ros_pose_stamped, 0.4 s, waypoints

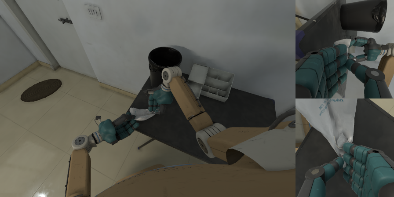R 459 -230 796, -5 23 -97, 98 -16 -9, 0, tips 0 -13 181, 43 7 184, 14 7 184, -14 7 184, -43 6 184. L 431 -54 825, 28 -94 -19, 6 -18 98, 0, tips 0 15 181, 43 -5 184, 14 -5 184, -14 -5 184, -43 -5 184. Camera 87 -27 1488, 55 -20 -81, -35 -94 0
right_pose: {position: {x: 0.4591, y: -0.2303, z: 0.7956}, orientation: {x: -0.758, y: -0.641, z: -0.055, w: 0.107}}
right_gripper: {position: 0.0000}
right_thumb: {thumb_x: 0.0000, thumb_y: -0.0129, thumb_z: 0.1807}
right_index: {index_x: 0.0427, index_y: 0.0065, index_z: 0.1838}
right_middle: {middle_x: 0.0142, middle_y: 0.0066, middle_z: 0.1838}
right_ring: {ring_x: -0.0142, ring_y: 0.0066, ring_z: 0.1838}
right_little: {little_x: -0.0427, little_y: 0.0065, little_z: 0.1837}
left_pose: {position: {x: 0.4312, y: -0.0541, z: 0.8246}, orientation: {x: 0.763, y: 0.113, z: 0.091, w: 0.630}}
left_gripper: {position: 0.0000}
left_thumb: {thumb_x: 0.0000, thumb_y: 0.0145, thumb_z: 0.1807}
left_index: {index_x: 0.0427, index_y: -0.0053, index_z: 0.1839}
left_middle: {middle_x: 0.0142, middle_y: -0.0053, middle_z: 0.1839}
left_ring: {ring_x: -0.0142, ring_y: -0.0054, ring_z: 0.1840}
left_little: {little_x: -0.0427, little_y: -0.0053, little_z: 0.1839}

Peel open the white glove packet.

right_pose: {position: {x: 0.4344, y: -0.2667, z: 0.7951}, orientation: {x: -0.783, y: -0.615, z: -0.053, w: 0.078}}
right_thumb: {thumb_x: 0.0000, thumb_y: 0.0157, thumb_z: 0.1655}
right_index: {index_x: 0.0427, index_y: -0.0052, index_z: 0.1783}
right_middle: {middle_x: 0.0142, middle_y: -0.0052, middle_z: 0.1783}
right_ring: {ring_x: -0.0142, ring_y: -0.0052, ring_z: 0.1783}
right_little: {little_x: -0.0427, little_y: -0.0052, little_z: 0.1782}
left_pose: {position: {x: 0.4483, y: -0.0876, z: 0.8383}, orientation: {x: 0.773, y: 0.031, z: 0.025, w: 0.633}}
left_thumb: {thumb_x: 0.0000, thumb_y: -0.0140, thumb_z: 0.1656}
left_index: {index_x: 0.0427, index_y: 0.0069, index_z: 0.1782}
left_middle: {middle_x: 0.0142, middle_y: 0.0069, middle_z: 0.1782}
left_ring: {ring_x: -0.0142, ring_y: 0.0079, ring_z: 0.1783}
left_little: {little_x: -0.0427, little_y: 0.0069, little_z: 0.1782}
